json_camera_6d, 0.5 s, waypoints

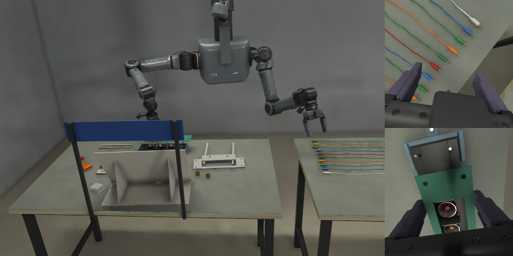R -229 55 2068, 8 92 39, 12 -39 91, 85. L 672 22 1829, 22 98 0, -93 21 -30, 94. Base. Camera 958, -7 -91 -40
{"right": {"position": [-0.229, 0.055, 2.068], "rotation": [-0.989, 0.026, 0.147, 0.125, -0.395, 0.910], "gripper": 0.085}, "left": {"position": [0.672, 0.022, 1.829], "rotation": [0.295, -0.062, -0.953, -0.930, 0.209, -0.301], "gripper": 0.094}, "base": [0.000, 0.000, 0.000]}

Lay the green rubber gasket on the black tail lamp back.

{"right": {"position": [-0.271, 0.075, 2.069], "rotation": [-0.990, 0.016, 0.141, 0.123, -0.410, 0.904], "gripper": 0.076}, "left": {"position": [0.672, 0.022, 1.828], "rotation": [0.295, -0.062, -0.953, -0.930, 0.210, -0.301], "gripper": 0.094}, "base": [0.000, 0.000, 0.000]}
